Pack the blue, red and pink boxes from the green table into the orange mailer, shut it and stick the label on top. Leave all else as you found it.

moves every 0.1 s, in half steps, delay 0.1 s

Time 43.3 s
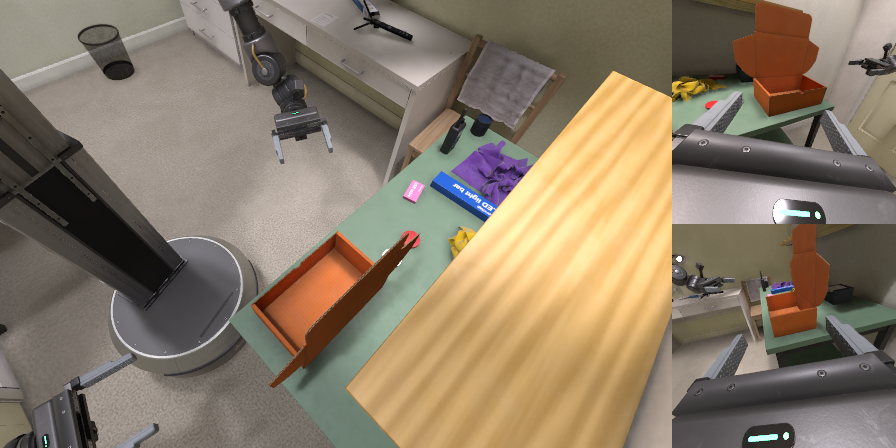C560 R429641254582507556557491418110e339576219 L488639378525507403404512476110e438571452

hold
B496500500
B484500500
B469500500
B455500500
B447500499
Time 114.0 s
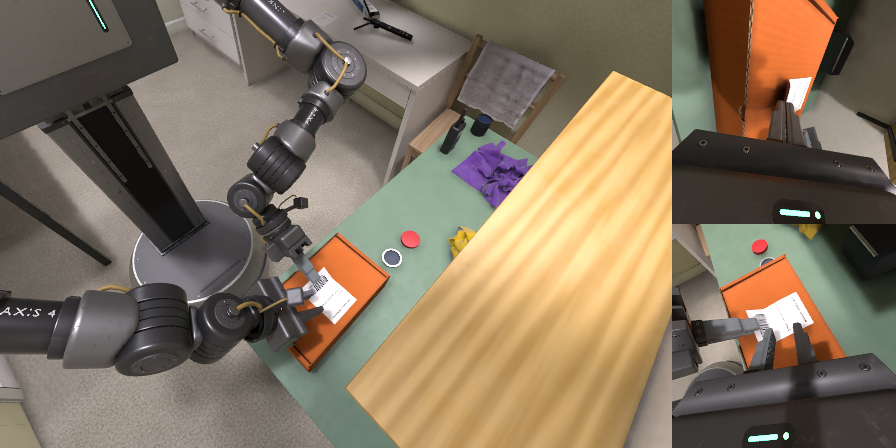C560 R495648291560571538553500415026e400564262 L495655305557563447547423457000e503596392

R517510510
R531518518503500502500
R540524524
R541528522502500504500
R533530519
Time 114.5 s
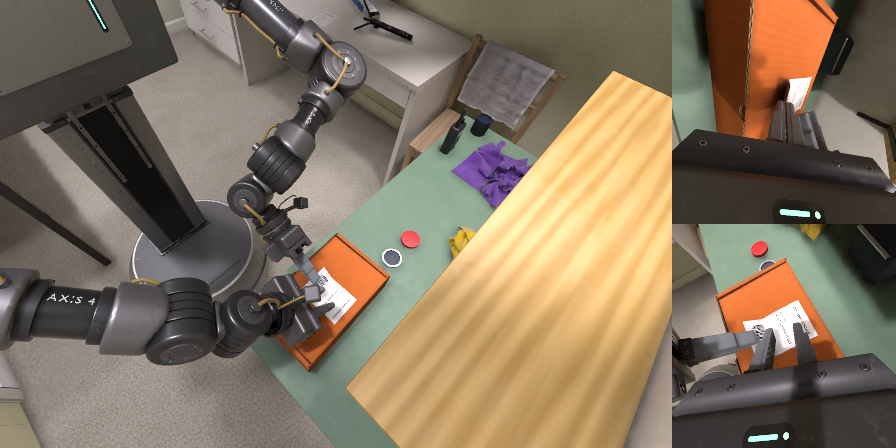C560 R502652295559571539553502415026e405568268 L495655305557563447547423457000e503596392

R522526511
R510524507 L499504502502500501516
R503514500 L499502502
R500512500 L499500502
L500496500
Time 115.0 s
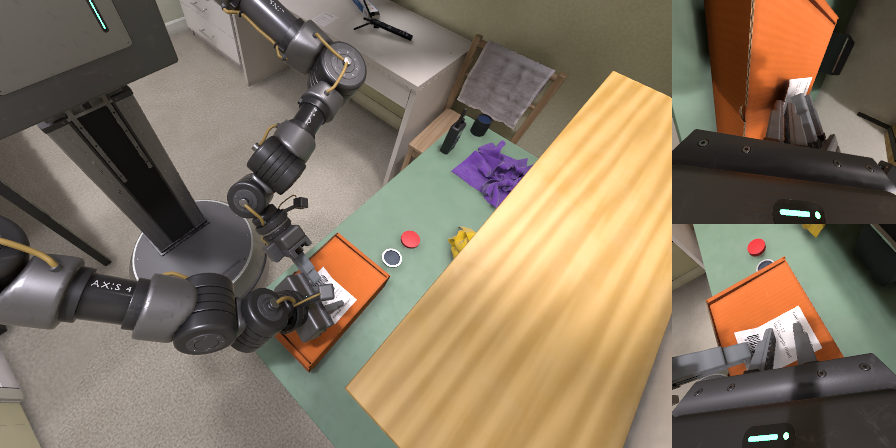C560 R506657297558571539553503415025e410574275 L495655305557564447547423457011e503596392

L499494502
R500510500495500496500 L496498505
R500510500491500491500 L491500509
L485498517
R500508500497500498500 L480492527500500500534
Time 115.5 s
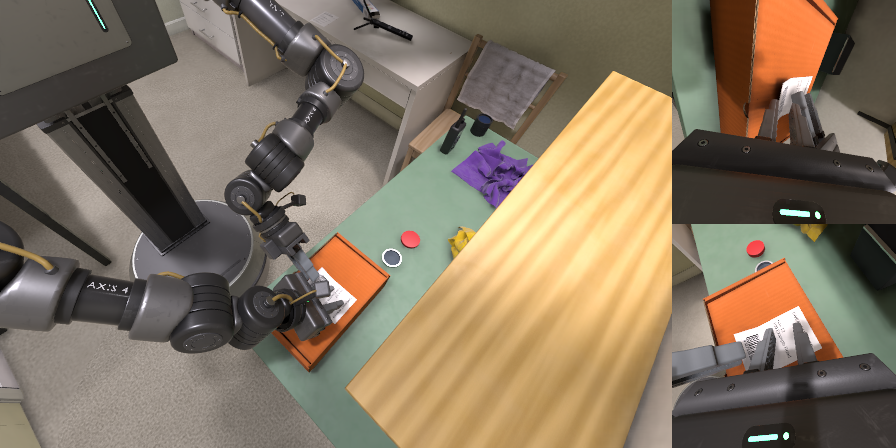C560 R506657297562570537553497415026e409574274 L493654306556564448547423457016e502599394

R499504502 L482482541
R496500502 L490470552e457586563
R489492509 L499460559500500500500e432610577
R480488517 L508454560e410616580
R471488526 L512460551e417588563
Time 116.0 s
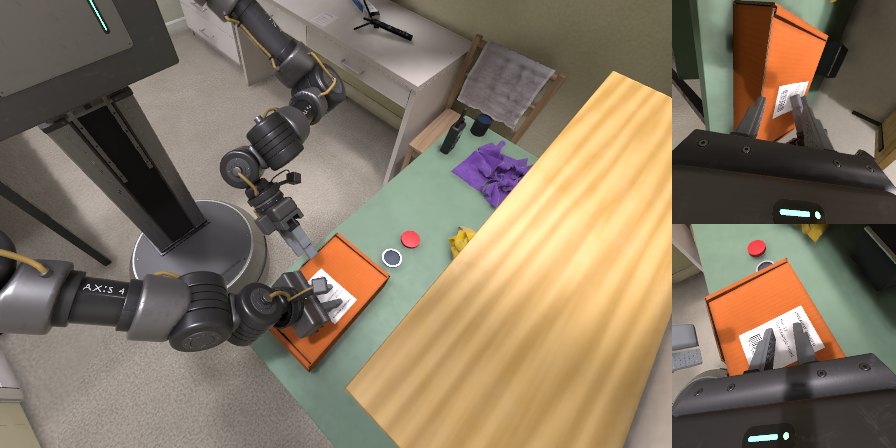C560 R505656298562570536553497415026e408573272 L491648318555565447547424456050e494616406

R467496528 L509472536
R474508523 L504486518
R485514514
R492516507
R498510503
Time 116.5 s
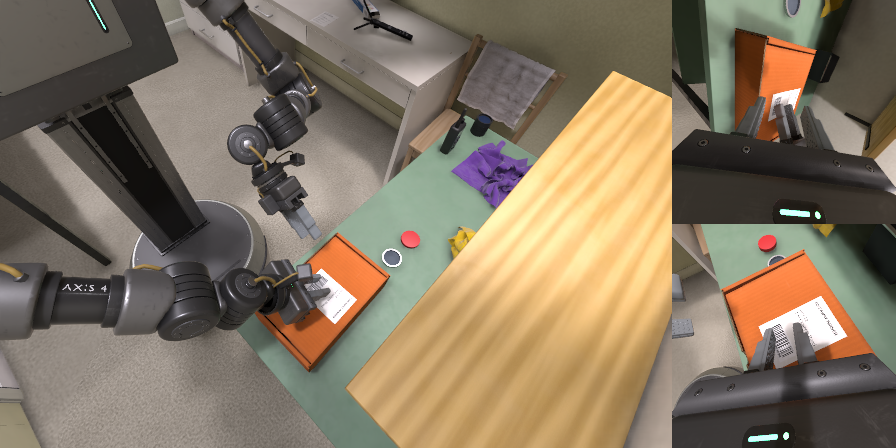C560 R499657303562570536553497415026e405571268 L493643324556564448547423456050e481629416

R497508500
hold
hold
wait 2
R498496499 L505496504500500500540
R495482496499500502540 L510490507500500500540
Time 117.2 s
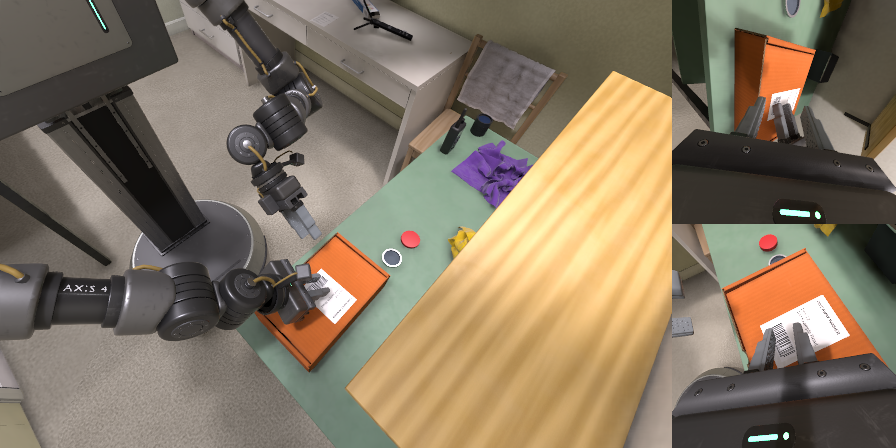C560 R499657303562569536553497415026e405572268 L492643324556564448547423456050e481629416

R483456490499500502540 L515482516500500500540
R469436482500500500540e472436460 L518476523500500500540
R454422471500500500540 L522472528500500500540
R446424468500500500540 L521472525500500500530
R454438471500500500540 L519478521
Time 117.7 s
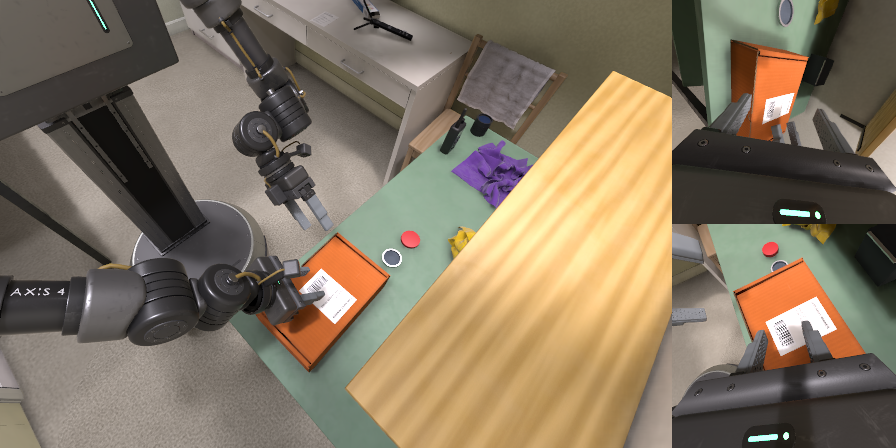C560 R493646300562570536553497415056e400561261 L496639328556564448547424456094e470636419

R467460481500500500540 L512484514
R484480491 L507490508500498497500
R495492496 L505496504
hold
hold
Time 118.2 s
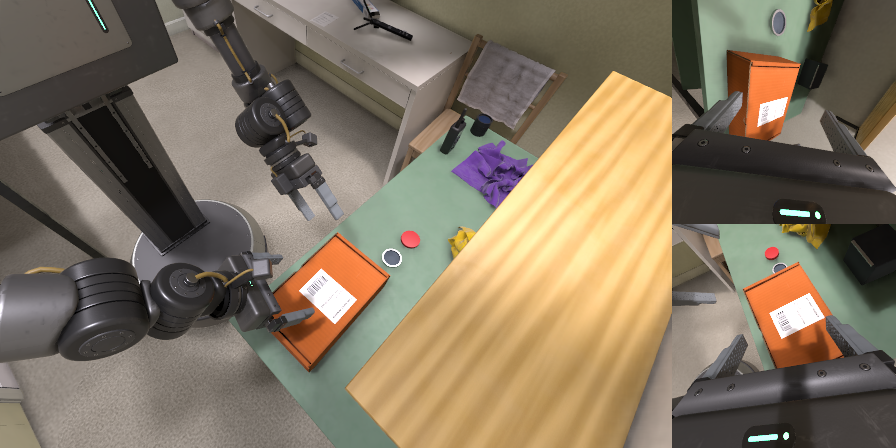C560 R486637296562570536553496415110e393553255 L499635332556564448547423456110e461640419

hold
hold
hold
hold
hold
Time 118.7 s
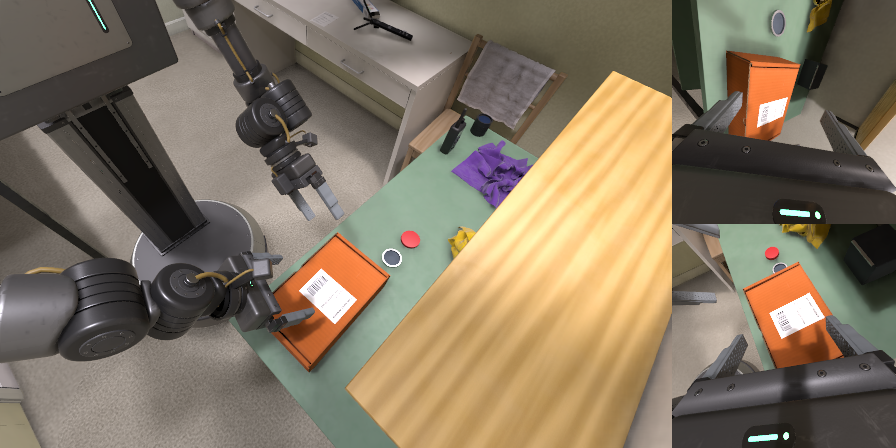C560 R486637296562570536553496415110e393553255 L499635332557564448547423456110e462640419

hold
hold
hold
hold
hold
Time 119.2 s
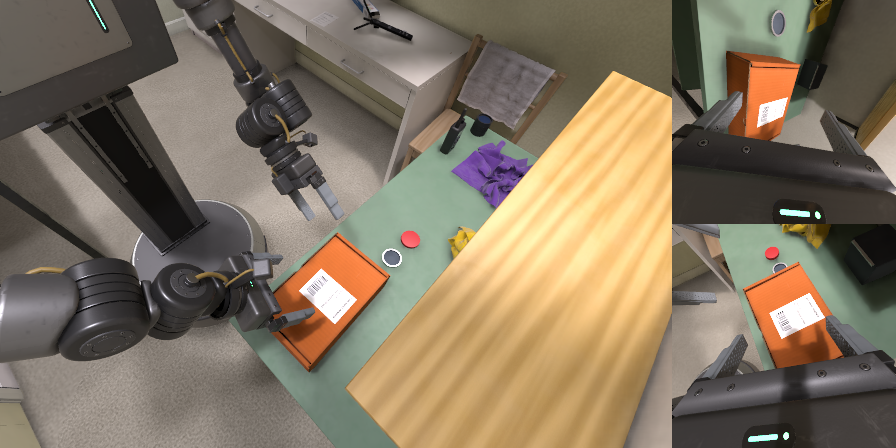C560 R486637296562570536553496415110e393553255 L499635332557564448547423456110e462640419

hold
hold
hold
hold
hold
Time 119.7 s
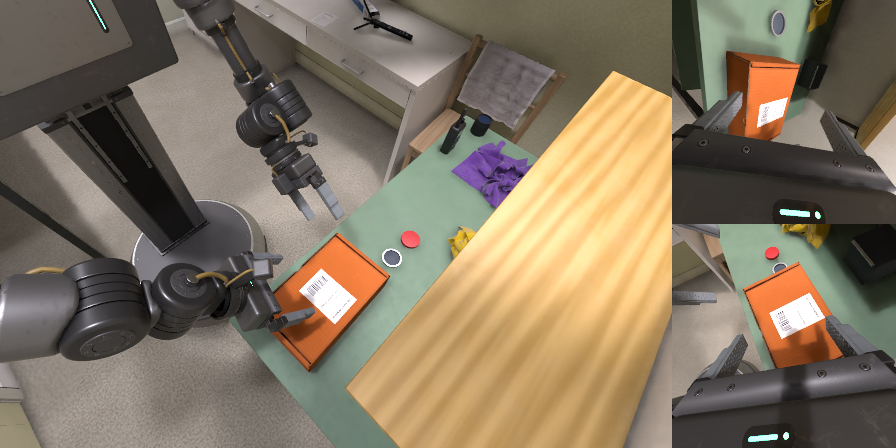C560 R486637296562570536553496415110e393553255 L499635332557564448547423456110e462640419

done
